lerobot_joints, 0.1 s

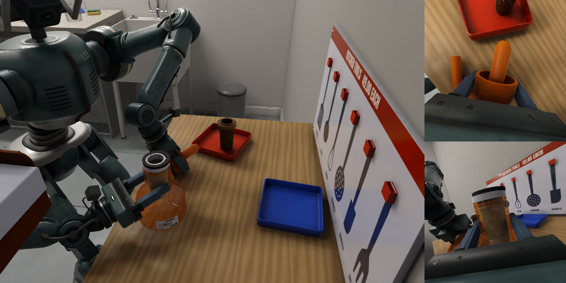R joints 43 58 -68 106 29 29 -147, 486 -101 125, 45 86 23, 89 -46 -1, 62. L joints 113 7 -124 108 -89 79 158, 412 81 33, 25 38 -89, 88 -48 4, 74. Torso joints 299. Base. Camera 880 -526 604, -42 72 -55, 87 49 -1
{"right_j1.pos": 43.1, "right_j2.pos": 57.7, "right_j3.pos": -68.4, "right_j4.pos": 106.2, "right_j5.pos": 29.2, "right_j6.pos": 29.3, "right_j7.pos": -146.9, "right_grip.pos": 56, "left_j1.pos": 113.2, "left_j2.pos": 6.8, "left_j3.pos": -124.0, "left_j4.pos": 108.4, "left_j5.pos": -89.2, "left_j6.pos": 78.6, "left_j7.pos": 157.6, "left_grip.pos": 67, "t1.pos": 299.4, "forward.pos": 0.0, "left.pos": 0.0, "turn_left.pos": 0.0}

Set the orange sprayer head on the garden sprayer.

{"right_j1.pos": 43.1, "right_j2.pos": 57.7, "right_j3.pos": -68.4, "right_j4.pos": 106.2, "right_j5.pos": 29.2, "right_j6.pos": 29.4, "right_j7.pos": -146.8, "right_grip.pos": 32, "left_j1.pos": 113.5, "left_j2.pos": 7.0, "left_j3.pos": -123.8, "left_j4.pos": 108.5, "left_j5.pos": -88.9, "left_j6.pos": 78.7, "left_j7.pos": 157.4, "left_grip.pos": 58, "t1.pos": 299.5, "forward.pos": 0.0, "left.pos": -0.1, "turn_left.pos": 0.0}
